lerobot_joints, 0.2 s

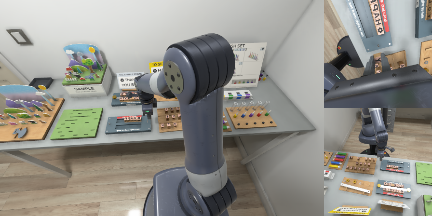R joints -27 32 94 -1 54 116, 436 187 102, 0 -1 -100, 100 1 0, 19. Torso joints 486. Base. Camera 16 149 685, 62 -5 -78, -7 -100 0
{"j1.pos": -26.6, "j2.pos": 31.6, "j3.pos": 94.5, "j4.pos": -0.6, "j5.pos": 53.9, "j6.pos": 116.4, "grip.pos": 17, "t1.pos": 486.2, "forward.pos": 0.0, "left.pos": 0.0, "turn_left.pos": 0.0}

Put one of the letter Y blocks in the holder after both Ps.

{"j1.pos": -31.8, "j2.pos": 35.5, "j3.pos": 88.0, "j4.pos": -0.2, "j5.pos": 56.4, "j6.pos": 121.5, "grip.pos": 0, "t1.pos": 486.2, "forward.pos": 0.0, "left.pos": 0.0, "turn_left.pos": 0.0}
